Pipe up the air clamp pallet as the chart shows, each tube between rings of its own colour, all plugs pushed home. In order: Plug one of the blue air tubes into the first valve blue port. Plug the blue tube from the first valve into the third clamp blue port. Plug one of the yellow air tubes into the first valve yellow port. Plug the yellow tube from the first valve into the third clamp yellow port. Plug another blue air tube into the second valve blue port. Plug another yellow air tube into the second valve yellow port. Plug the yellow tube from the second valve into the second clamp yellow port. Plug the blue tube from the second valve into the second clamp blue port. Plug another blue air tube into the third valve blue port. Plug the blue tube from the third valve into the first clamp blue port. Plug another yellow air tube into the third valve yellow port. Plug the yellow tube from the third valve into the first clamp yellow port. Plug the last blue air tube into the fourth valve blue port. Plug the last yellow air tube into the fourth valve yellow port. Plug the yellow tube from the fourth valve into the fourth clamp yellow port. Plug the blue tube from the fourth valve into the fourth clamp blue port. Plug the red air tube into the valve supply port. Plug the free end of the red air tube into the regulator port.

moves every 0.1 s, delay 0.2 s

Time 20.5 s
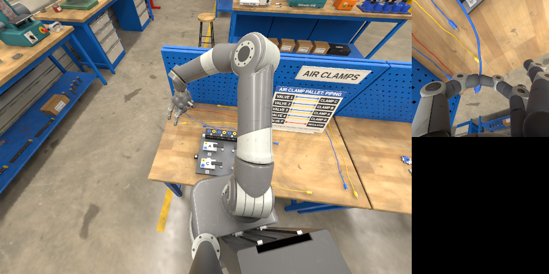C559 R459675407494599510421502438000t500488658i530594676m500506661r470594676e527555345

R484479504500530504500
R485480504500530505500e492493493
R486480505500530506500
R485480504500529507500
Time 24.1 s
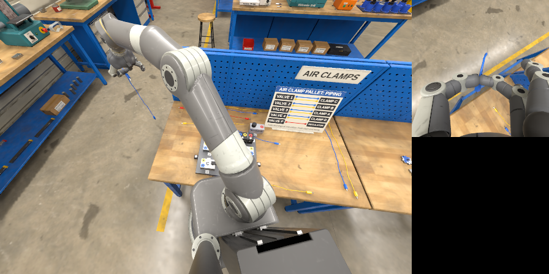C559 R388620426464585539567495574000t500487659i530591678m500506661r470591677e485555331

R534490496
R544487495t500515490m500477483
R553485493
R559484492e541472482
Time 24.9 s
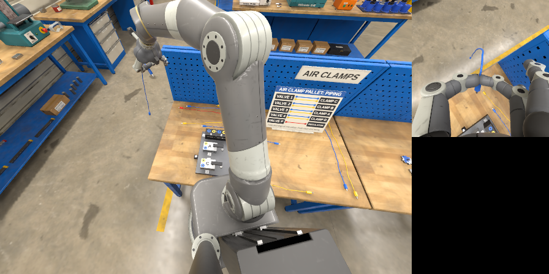C559 R429610421463584540567494574000t500488659i530594677m500506661r470595676e513533317

R563496496t500526480m500462464
R563501497
R562504497
R562507498
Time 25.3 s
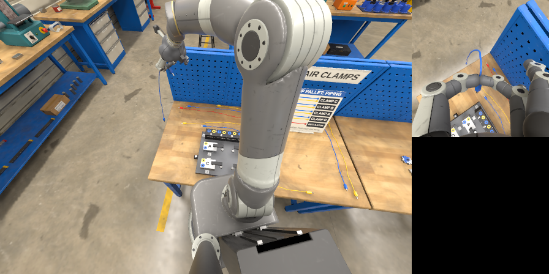C559 R456608420463584540567494574000t500488658i530594677m500506661r470595677e525527306

R562510498499499499500t500524481m500463466r500499500
R561514499498497499500
R560516499497494498500t500525480m500461464
R560519499497492497500
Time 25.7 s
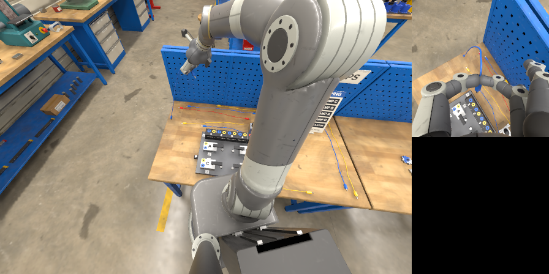C559 R484612419463585538565495576000t500488658i530594677m500506661r470594677e532525301

R559522498498491497500r500501500
R557524498497489497500e524508514
R556526498497488496500e526510518
R556528499497488496500
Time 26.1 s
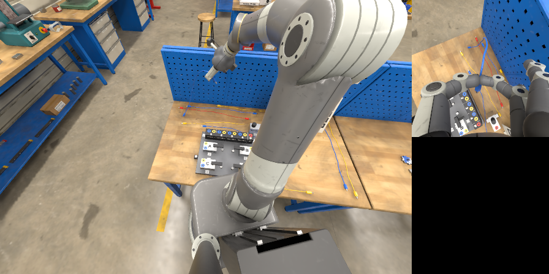C559 R510622418462588529554495584000t500488658i530594677m500506661r470595676e541527305

R555529498497488496500
R555529498498488495500
R554530498498488495500
R553531498498487495500
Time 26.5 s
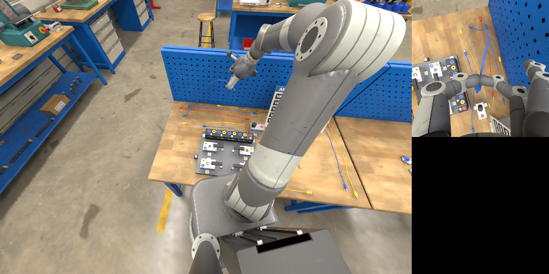C559 R535635417463591519536496593000t500488658i530594677m500506661r470595677e552533313

R552533497498487495500
R551535497498488495500
R549537497499489496500
R548540496499489496500
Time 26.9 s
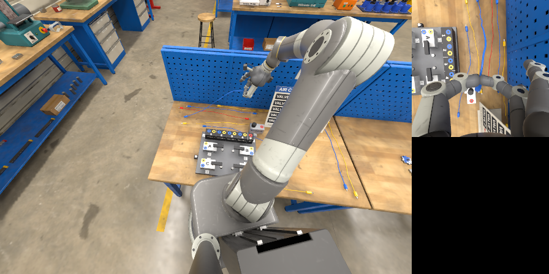C559 R558649415466594509517497598000t500488658i530594677m500506661r470595677e563542322

R546541496499489496500e526527514
R544542496500490497500
R542544496501492498500
R534541495501494498500
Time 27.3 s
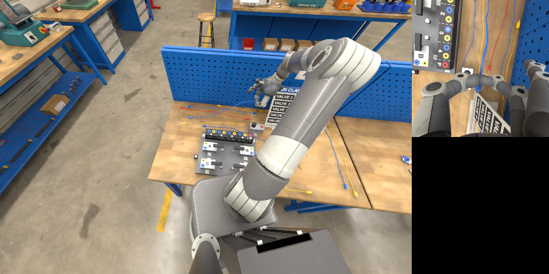C559 R579668414469595502500498600000t500488659i530594677m500506661r470595677e576554329

R522535494500497499500
R505526493500499501500
R488517492500500504500t500524481m500463466r500499500
R472508491500499510500t500522483i500499500m500465470
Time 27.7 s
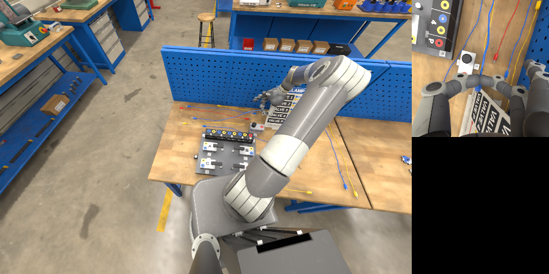C559 R589684411469595501494497600000t500488659i530594677m500506661r470595677e583564332

R457500490500499516500t500519486i500495502m500469475r500496502
R448496490500499520500t500516489i500494502m500473480r500494502
R445495490500498523500i500497501r500497501
R444496490500498525500t500519486i500501499m500470475r500501499
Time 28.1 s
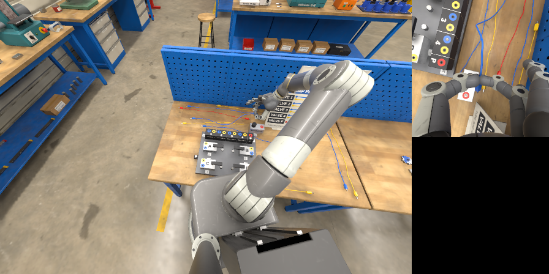C559 R571685407449586500493496600000t500488659i530591678m500506662r470591678e587566330

R445496490500498527500t500522484i500504499m500466471r500504498e525528495
R444496490500498527500t500524482i500504499m500464468
R444496490500499527500t500526479i500503499m500461463r500503499
R443498489499499526500
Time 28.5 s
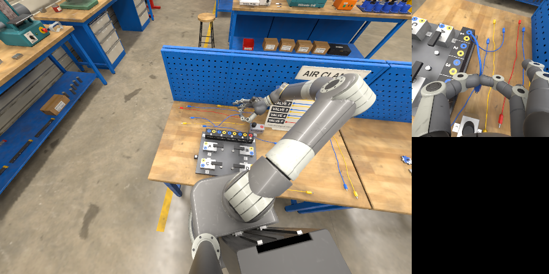C559 R546683402421561497491493599000t500488659i530593677m500506662r470592677e596576329

R444500488499499524500
R446503487500499520500t500525480
R449505485500499515500
R455508484500500509500
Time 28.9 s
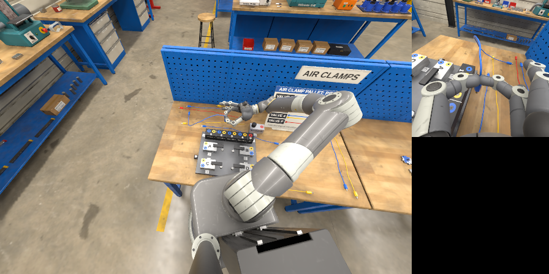C559 R521682397405530495492491599000t500488659i530594677m500506662r470595676e602592331

R461510483500500504500
R470510485
R480508490
R489505494
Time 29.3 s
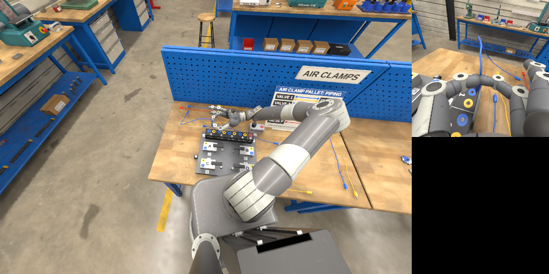C559 R504686390403522494492491599000t500488659i530594677m500506662r470594676e602599333

R496503497t500524481m500462466r500499500
Rt500522484i500496502m500466471r500496502
Rt500519487i500492503m500470476r500492503
Rt500516489m500474481r500492503
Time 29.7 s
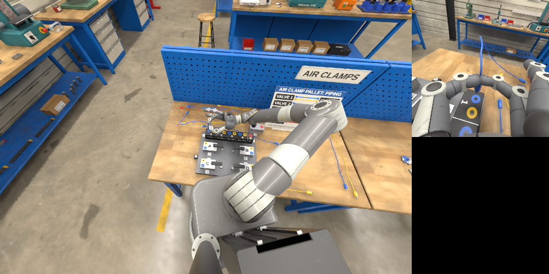C559 R501687388403522495492491599000t500488659i530594677m500506662r470593677e602600333

R501500500t500513491i500497501m500478484r500497501
R503503500500500499500i500503499r500503499
R505506500i500505498r500505498
R505507500499500499500i500505498r500505498
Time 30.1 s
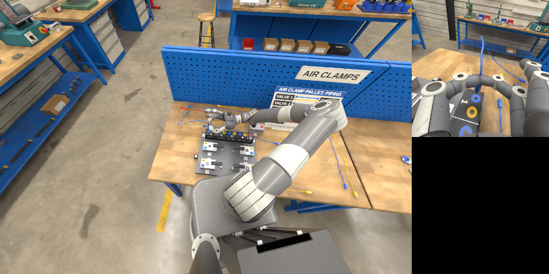C559 R501688388403523495492491599000t500488659i530588679m500506662r470588679e602600333

R503507500i500504498r500504498
R499506500
R497506501r500502499
R497506501
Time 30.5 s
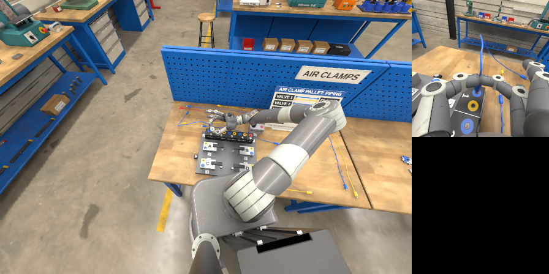C559 R502691388403523494492492599000t500488659i530593677m500506662r470593677e602602334

R497505500i500501500
R498504500
R499504500
R500504500t500514490m500476483r500501500
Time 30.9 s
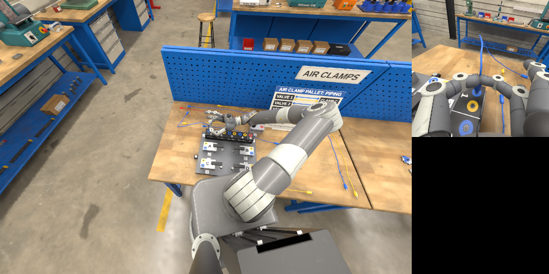C559 R501693389403523494492492599000t500488659i530595676m500506662r470594676e602604335

R501505499t500515490i500501500
Rt500513492i500504498m500479486r500504498
Rt500510494i500507496m500483489r500507496
Rt500508495i500510494m500486492r500511495
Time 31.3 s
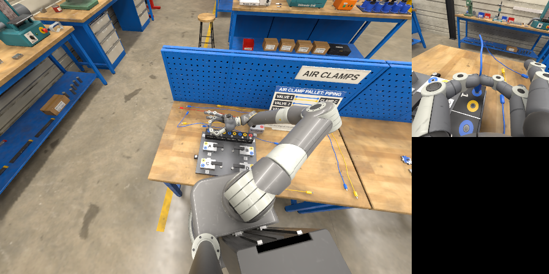C559 R501694389403523494492492599000t500488659i530596676m500506662r470595676e602604335

Rt500506496i500512494m500490494r500512494
R501504500501500499500t500505497i500512493m500492495r500512493
R501504500502500497500i500510494r500509494
R501505500503500496500i500507495m500491495r500507495
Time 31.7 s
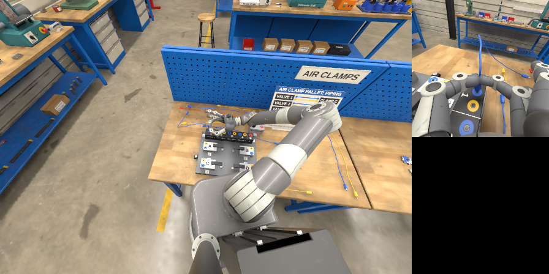C559 R501694389403524495492491599000t500487660i530609669m500506662r470609669e602604335

R500504500504500496500t500506496m500490494r500505497
R500505501504500496500t500507496
R501506501504500496500t500507495m500489493
R501507500504500496500t500508495i500499500m500488493r500502498
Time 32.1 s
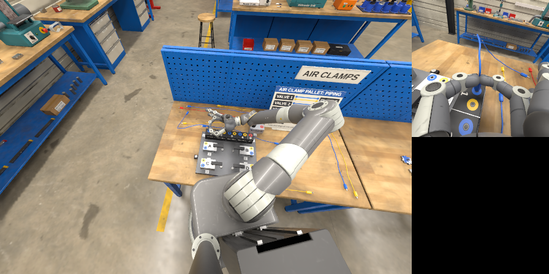C559 R501694389404529496492487599000t500487660i530616664m500507662r470617664e601601335

R502508500504500495500m500487492
R502508501504500495500i500499501
R502509501504500496500t500509495m500486492
R503512501503500496500t500509494i500499501m500485491
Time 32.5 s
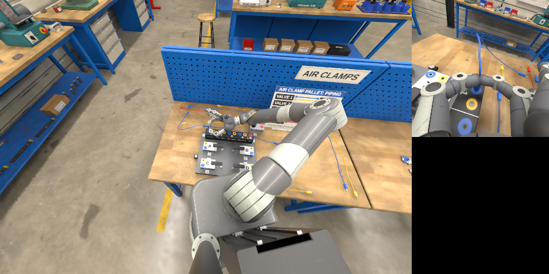C559 R501694389406534497491482598000t500487659i530615664m500506662r470615665e601598335

R503515501t500510494i500498501r500504497
R503518502i500498501m500484490
Rt500510494m500483490r500503498
R502514501t500511494i500499501m500482490
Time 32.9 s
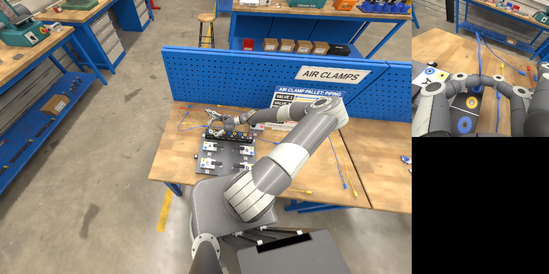C559 R501696389407536498490480598000t500488658i530613666m500507661r470617664e601598335

Ri500499501m500481489
Ri500498501
Rt500511493m500481488
R502510502t500506495i500502499m500488492r500501499
R502505502t500496499i500509494m500503497r500504496
